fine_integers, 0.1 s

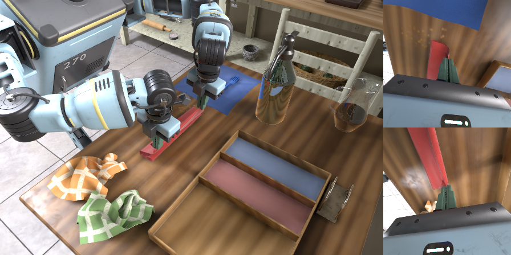R 579 -129 837, -14 -1 -99, 99 0 -14, 1. L 578 87 837, -14 1 -99, 99 0 -14, 2. Base. Camera 990 -496 1446, -43 56 -71, 79 61 0
57948,-12882,83733,-21531,-21513,1600,55,57791,8651,83693,-21423,-21479,1467,168,0,0,0

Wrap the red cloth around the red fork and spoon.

59180,-12954,82527,-21437,-21407,1972,0,59040,8705,82588,-21275,-21334,1685,0,7,8,0
